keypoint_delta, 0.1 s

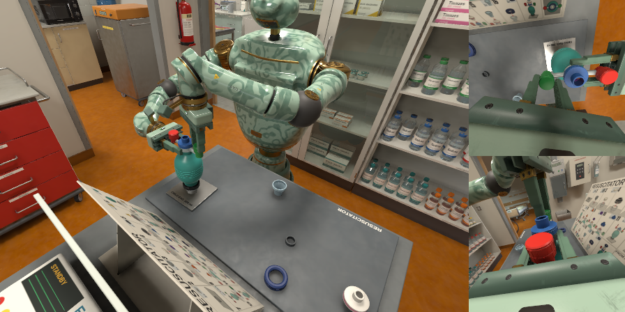R -145 420 591, 77 1 -64, -64 1 -77, 38. L -96 379 548, 0 100 0, -52 0 86, 30. Base. Camera 625, 1 61 79, 100 -2 0

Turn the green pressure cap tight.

R500500500497499496503499504 L500501500522499503478499498 B500500500
